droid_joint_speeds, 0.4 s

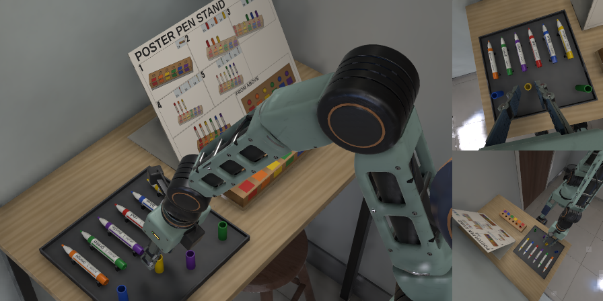R joints -26 18 -10 127 -8 16 24, 484 109 73, 35 1 -94, 0 -100 -1, 38. Torso joints 296. Camera -75 555 1067, 46 -52 -72, -75 -67 0

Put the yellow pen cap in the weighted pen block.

[0.01, 0.08, 0.00, 0.02, 0.00, -0.10, 0.01, 0.72, 0.000]
